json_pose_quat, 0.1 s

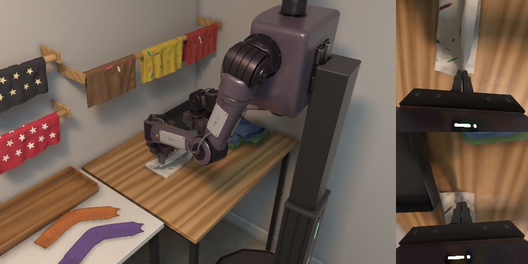R 474 -116 868, 7 8 -99, -100 6 -7, 2. L 481 98 868, 6 -15 -99, -100 5 -6, 2. Base. Camera -330 1049 1822, 47 -70 -54, -82 -57 3
{"right": {"position": [0.474, -0.116, 0.868], "rotation": [0.053, -0.685, 0.727, 0.004], "gripper": 0.002}, "left": {"position": [0.481, 0.098, 0.868], "rotation": [0.032, 0.684, -0.725, 0.074], "gripper": 0.002}, "base": [0.000, 0.000, 0.000]}

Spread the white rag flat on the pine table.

{"right": {"position": [0.467, -0.115, 0.855], "rotation": [0.043, -0.685, 0.727, 0.009], "gripper": 0.000}, "left": {"position": [0.474, 0.099, 0.855], "rotation": [0.044, 0.684, -0.724, 0.074], "gripper": 0.000}}
